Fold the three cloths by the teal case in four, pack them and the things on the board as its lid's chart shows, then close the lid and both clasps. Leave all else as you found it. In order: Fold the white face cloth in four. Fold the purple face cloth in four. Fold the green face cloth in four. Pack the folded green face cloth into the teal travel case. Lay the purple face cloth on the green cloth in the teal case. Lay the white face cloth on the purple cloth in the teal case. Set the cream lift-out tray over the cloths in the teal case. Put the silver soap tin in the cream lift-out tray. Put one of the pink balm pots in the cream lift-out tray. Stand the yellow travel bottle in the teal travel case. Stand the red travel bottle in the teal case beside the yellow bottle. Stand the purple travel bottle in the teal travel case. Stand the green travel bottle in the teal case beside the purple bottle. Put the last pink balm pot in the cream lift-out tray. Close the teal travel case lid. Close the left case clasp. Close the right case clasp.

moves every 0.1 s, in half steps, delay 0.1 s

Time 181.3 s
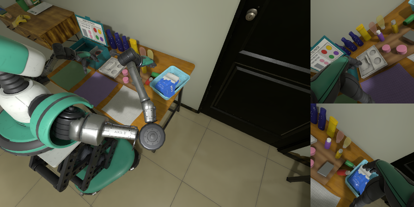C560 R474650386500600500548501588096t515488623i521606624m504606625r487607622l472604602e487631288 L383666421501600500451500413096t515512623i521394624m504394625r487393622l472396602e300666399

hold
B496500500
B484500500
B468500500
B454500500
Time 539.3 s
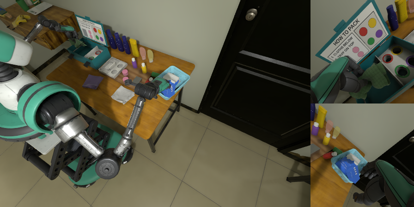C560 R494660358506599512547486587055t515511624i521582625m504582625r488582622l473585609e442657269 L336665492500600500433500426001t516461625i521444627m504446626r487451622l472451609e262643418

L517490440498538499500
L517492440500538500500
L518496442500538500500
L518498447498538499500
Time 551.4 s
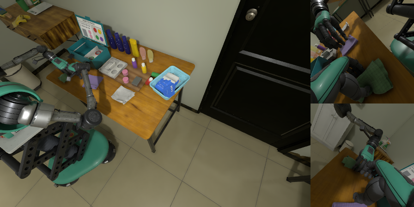C560 R345687422472594519422466552055t515511624i521582625m504582625r488582622l473585609e403669325 L313702441500600501412499548040t515481624i521426625m504426625r487425622l473423609e222659412

hold
hold
L498502499
Lt500499501
Li500500501
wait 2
L500492500498502499500
L497478501497502497500
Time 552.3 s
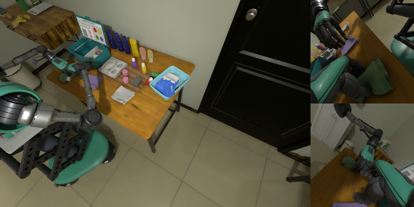C560 R345687422472594519422466552055t515511624i521582625m504582625r488582622l473585609e403669325 L313702441500600501412499547040t515481625i521426626m504426625r487425622l473423609e222659412

L496462505494502493500t500500499
L491454505493502491500i500500499
L485456509493500486500
L477460512490500483500
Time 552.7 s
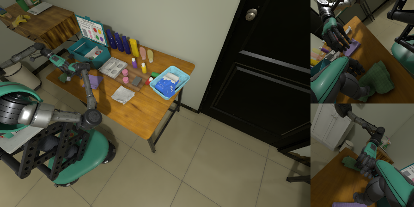C560 R345687422472594519422466552055t515511624i521582625m504582625r488582622l473585609e403669325 L312696441504600497413505549040t515480624i521426626m504426625r487425622l473423609e221657413

L466466518489500480500
L458472523489500480500
L460482522491500485500
L469490517492500488500
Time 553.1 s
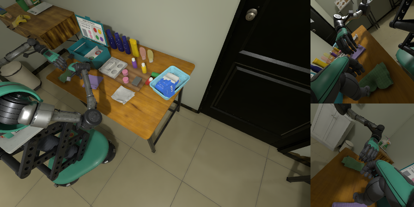C560 R345687422472594519422466552055t515511624i521582625m504582625r488582622l473585609e403669325 L305688445519598489415522548040t515480624i521426625m504426625r487425622l473423609e215654410

L483496508
L495498502
hold
hold
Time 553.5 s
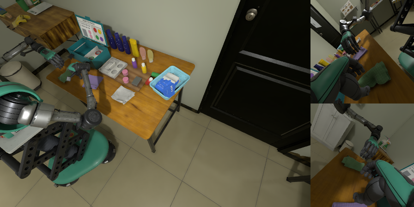C560 R345687422472594519422466552055t515511624i521582625m504582625r488582622l473585609e403669325 L302687447523596487416526547040t515480624i521426625m504426625r487425622l473423609e214654409

L507500494501500503500t500495500i500505500m500506500r500507500l500505500
L515500489502500505500t500489500i500510500m500511500r500512500l500510500
L525500482505500509500t500489500i500511500m500512500r500513499l500511500
L528502479507500509500t500491500i500509500m500505500r501507499
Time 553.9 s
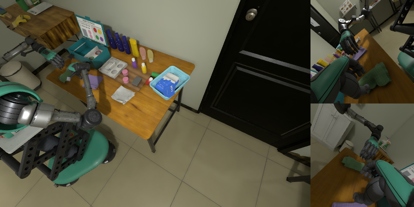C560 R345687422472594519422466552055t515511624i521582625m504582625r488582622l473585609e403669325 L304687446520597488415524547026t515474624i521432625m504433626r487434622l473430609e215654410

L529504478506500511500t500497500i500504500m500504500r501503500l500505500
L526504479506498511500t500498500i500503500r500501500l500503500
L525504482506498511500
L524506484506500511500t501491497i500505498m500503498
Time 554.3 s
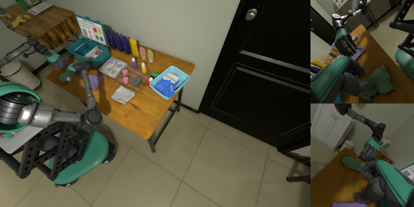C560 R345687422472594519422466552055t515511624i521582625m504582625r488582622l473585609e403669325 L310688441511599493413513548014t515468624i521439625m504439626r487439622l472437609e218655412

L521510485508500512500t500499500i500501500m500501500
L520512489508500512500t500494498i500503499m500502499
L517516492507500509500t501491497i500505499m500503499
L511520494507500509500t500503501i500498501m500499500
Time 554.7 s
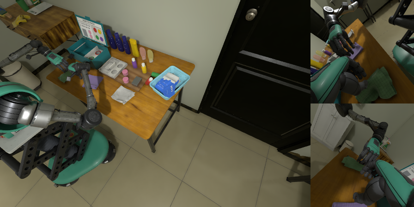C560 R345687422472594519422466552055t515511624i521582625m504582625r488582622l473585609e403669325 L314691439503600498412503548003t516461622i521444624m504442624r487439621l472437609e222656414

L501524498t500503501i500498500m500499500
L490524504501500503500t499508503i500496501m500498501
L481524509m500499501
L478522510
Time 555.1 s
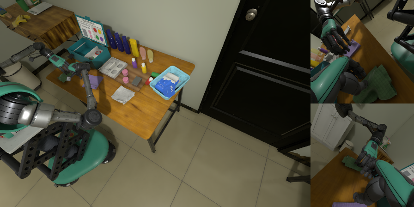C560 R345687422472594519422466552055t515511624i521582625m504582625r488582622l473585609e403669325 L313695439500600500412500548010t515465624i521441625m504440625r487439621l472437609e222657414

L476516511
L473514512
L472512514
L473510517
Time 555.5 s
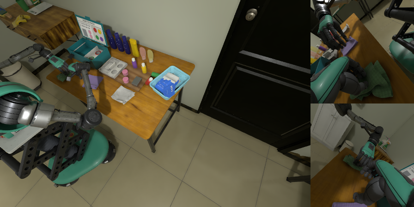C560 R345687422472594519422466552055t515511624i521582625m504582625r488582622l473585609e403669325 L307699442500600500412500548012t515467624i521440625m504440625r487439621l472437609e218656412

L472508514
L472508514i500499500
L477506512
L483504508
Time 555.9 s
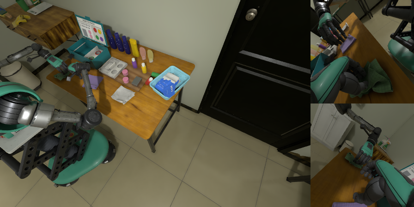C560 R345687422472594519422466552055t515511624i521582625m504582625r488582622l473585609e403669325 L303700445500600500412500548012t515466624i521440625m504440625r487439621l472437609e216654411

L491504505
Li500500501
hold
Lt500502500
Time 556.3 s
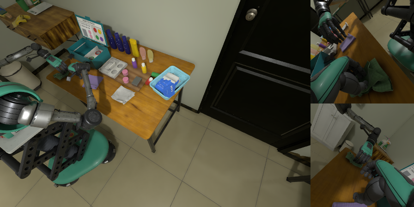C560 R345687422472594519422466552055t515511624i521582625m504582625r488582622l473585609e403669325 L301701446500600500412500548011t515466624i521440626m504440625r487439621l472437609e215654411

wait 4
Lt500502501
Li500500499
hold
hold
Lt500502501
Lt500504500i500499500m500499499r500499500l500499500
L498492499t500511500i499493500m500492499r500493500l500493500
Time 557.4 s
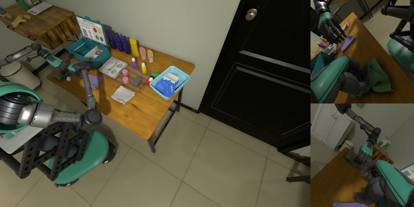C560 R345687422472594519422466552055t515511624i521582625m504582625r488582622l473585609e403669325 L301701446500600500412500548012t515466625i521439625m504440625r487439621l472437609e215654411

L497480501499500497500t500518500i499485500m499485500r500490500l501490500
L497468501496500494500t500522499i499481500m500485501r501490500l500488500
L497462501496500490500t500512499i500489500r500490500l500490500
L495464502493500486500t500502500i501497500r500493500
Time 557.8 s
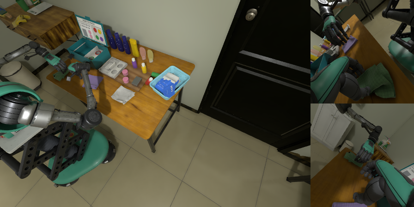C560 R345687422472594519422466552055t515511624i521582625m504582625r488582622l473585609e403669325 L301695446504600498412504548049t515487624i520422625m504424625r488427622l473424610e214652411

L491470505490500483500t500497501
L489476506489500480500t500496501
L489480506489500480500t500498500
L486482507489500480500
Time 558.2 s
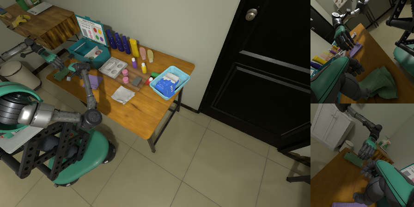C560 R345687422472594519422466552055t515511624i521582625m504582625r488582622l473585609e403669325 L299690447516598492414518547046t515484625i521423625m504423625r487423621l473421610e212651410

L486484507489500480500
L483490508488500482500
L483492510490500483500
L483494508492500483500e498502495
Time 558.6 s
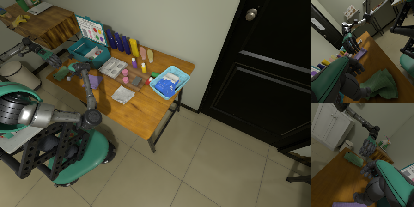C560 R345687422472594519422466552055t515511624i521582625m504582625r488582622l473585609e403669325 L297687448529594484417533545045t515483624i521423625m504423625r487423621l473421610e211652407

L489498506493500486500
L492500503
hold
hold
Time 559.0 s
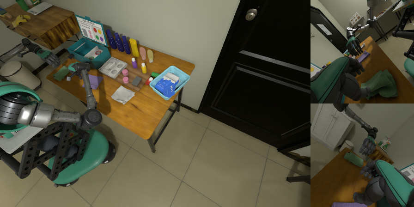C560 R345687422472594519422466552055t515511624i521582625m504582625r488582622l473585609e402668325 L295687449537591480420542544045t515483624i521423625m504423625r487423621l473421610e210653406

hold
B500502500
B501510500
B502524501
B503538501
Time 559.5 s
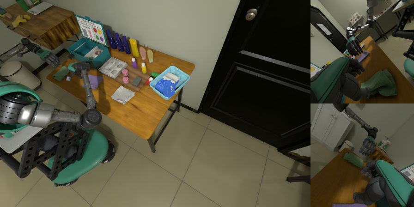C560 R344687423471594520422465552055t515511624i521582625m504582625r488582622l473585609e401668325 L293686450536591480420541544045t515483624i521423625m504423625r487423621l473421610e209653407

L493504506499500497500 B504549502
L494502504 B505555502
B505555502
B505550501
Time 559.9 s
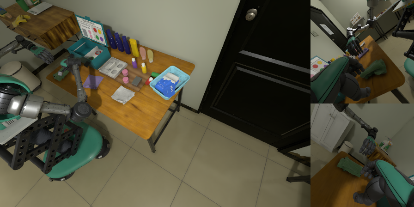C560 R325687435472594519422466552055t515511624i521582625m504582625r488582622l473585609e386668336 L275687462537591480420542543045t515483624i521423625m504423625r487423621l473421610e193653417

B504541501
B503529501
B501514501
R504498495
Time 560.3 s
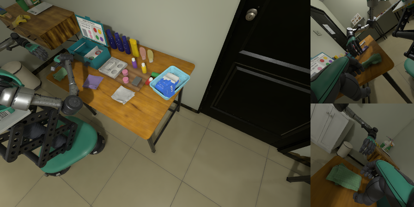C560 R312687445472594519421466552055t515511624i521582625m504582625r488582622l473585609e371668347 L261687471537591480420542543045t515483624i521423625m504423625r487423621l473421610e178653427

hold
hold
hold
hold
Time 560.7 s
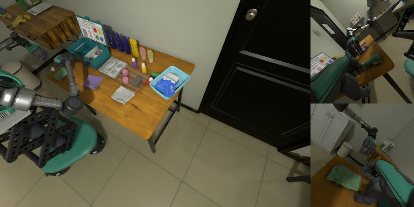C560 R313687444472594519422466552055t515511624i521582625m504582625r488582622l473585609e371668347 L262686471537591480420542543045t515483624i521423625m504423625r487423621l473421610e178653427

hold
hold
hold
hold
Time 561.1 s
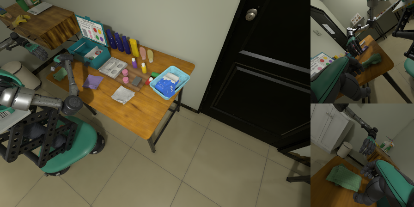C560 R312687444472594519422466552055t515511624i521582625m504582625r488582622l473585609e370668347 L261686471537591480420542543045t515483624i521423625m504423625r487423621l473421610e177653427

hold
Rt501511500
Rt501518501
Rt503527497
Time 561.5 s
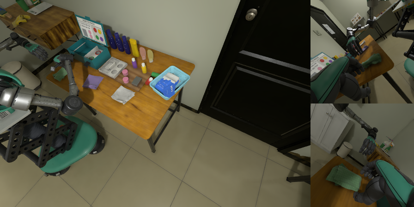C560 R312687444472594519422466552050t516517624i521582625m504582625r488582622l473585609e370668347 L261687471537591480420542543045t515483624i521423625m504423625r487423621l473421610e178653427

Rt504530492
Rt505530489
Rt504525490
Rt503518492
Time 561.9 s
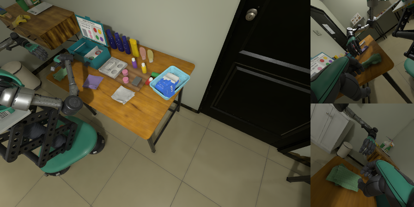C560 R312687444472594519422466552015t520552616i521582625m504582625r488582622l473585609e370668347 L261687471537591480420542543045t515483624i521423625m504423625r487423621l473421610e178653427

hold
hold
hold
R499504497499500497500 L497504501498500495500
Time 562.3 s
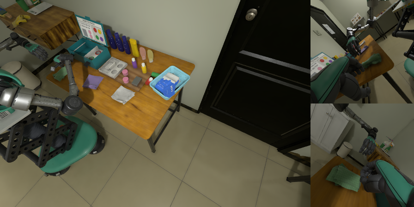C560 R312687444472594519422466552001t523566610i521582625m504582625r488582622l473585609e370668347 L261687471537591480420542543045t515483624i521423625m504423625r487423621l473421610e178653427

R497508492498498495500 L494510499495500491500
R494514489494496493500 L489518500491502485500
R492518488493496491500 L486522503489502480500
R491522490493496491500 L486526503487502479500
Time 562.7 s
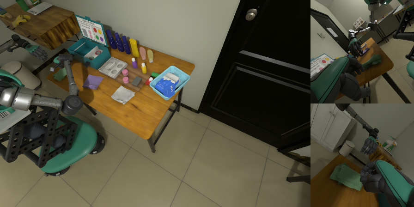C560 R311690442476596515419471551001t523566610i521582625m504582625r488582622l473585609e371668348 L260690471546585475425552541045t515483624i521423625m504423625r487423621l473421610e179657425

R493522491494496489500 L486526503489502480500
R495524491495498491500 L487526501489502480500
R494526493496498494500 L487524501487502479500
R493530495497498497500 L488526502487502479500
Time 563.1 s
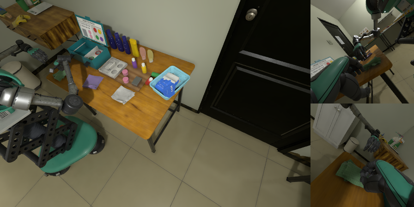C560 R310695440481598512417478551001t523566610i521582625m504582625r488582622l473585609e370668348 L258694471556577469433564538045t515483624i521423625m504423625r487423621l473421610e182660425

R494530498 L488526503489502480500
R496530500 L486526503489502480500
R496528500 L487524501489502480500
R496524498 L490520502490502483500
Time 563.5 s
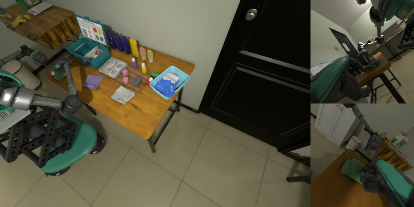C560 R309701440482598511416479550001t523566610i521582625m504582625r488582622l473585609e369669348 L255699472566564461445577532045t515483624i521423625m504423625r487423621l473421610e188665425

R498518499 L493516501494502489500
hold
hold
L500498500500500500500
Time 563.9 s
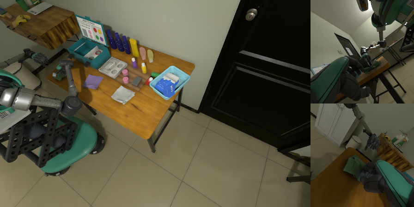C560 R309704440482598511416479550001t523566610i521582625m504582625r488582622l473585609e368670347 L254701472570558458451582530045t515483624i521423625m504423625r487423621l473421610e193667427

hold
R500502500 L500500500
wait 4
R500502500
hold
hold
R497502501
R492502503
R483502508
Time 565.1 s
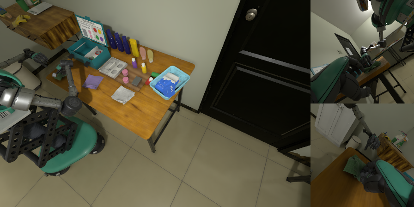C560 R309704440482598511416479550001t523566610i521582625m504582625r488582622l473585609e368670347 L254701472570558458451582530045t515483624i521423625m504423625r487423621l473421610e193667427

R477500512
R474498515
R471498516
R470498515
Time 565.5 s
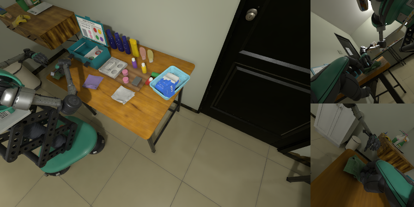C560 R304704442482598511416479550001t523566610i521581625m504582625r488582622l473585609e366671350 L254702472570558458451582530045t515483624i521423625m504423625r487423621l473421610e193667427

R471498516
R471498516
R471498516
R471498516
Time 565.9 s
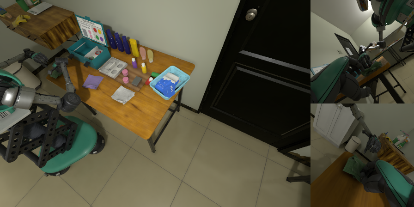C560 R298703446482598510416479550001t523566610i521581625m504582625r488582622l473585609e363672355 L254701472570558458451582530045t515483624i521423625m504423625r487423621l473421610e193667427

R472498514
R472498514
R472498514
R475500513
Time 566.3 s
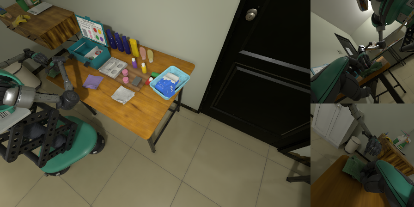C560 R292703449482598510416479550001t523566610i521582625m504582625r488582622l473585609e359673359 L254701472570558458451582530045t515483624i521423625m504423625r487423621l473421610e193667427

R478500510
R488502508
hold
hold
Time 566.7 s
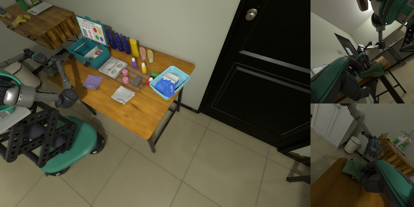C560 R289703451482598511416479550001t523566610i521582625m504582625r488582622l473585609e356673363 L254702472570558458451582530045t515483624i521423625m504423625r487423621l473421610e193667427

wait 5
R498500499
R498502499
hold
R500504500
hold
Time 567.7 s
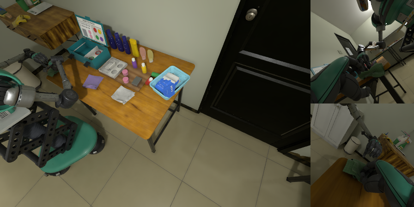C560 R288704451482598511416479550001t523566610i521582625m504582625r488582622l473585609e356673363 L254701472570558458451582530045t515483624i521423625m504423625r487423621l473421610e193667427

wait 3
R497502501
R494502504
R491502505
R491500505
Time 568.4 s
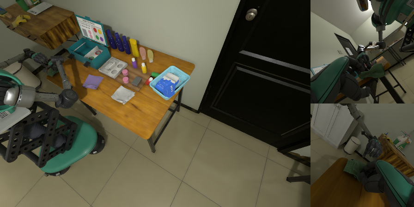C560 R288704451482598511416479550001t523566610i521581625m504582625r488582622l473585609e356673363 L254701472570558458451582530045t515483624i521423625m504423625r487423621l473421610e193667427

R491500505
R492502503
R495502502
R497500501
